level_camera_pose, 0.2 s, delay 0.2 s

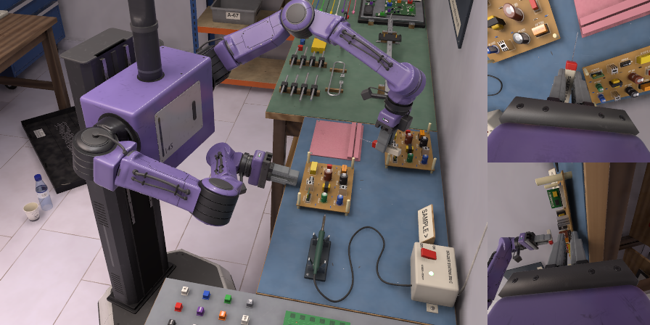R 132 921 1150, 96 16 -22, -15 99 4, 13. L 381 843 1195, -12 99 5, 66 4 75, 17. Base. Camera 1748, -1 60 80, 100 1 0
R533730538596516478485599504013 L595711549488599505566504575017 B500500500

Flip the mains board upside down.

R533730538596516478484599504013 L590709559495600503600505502000
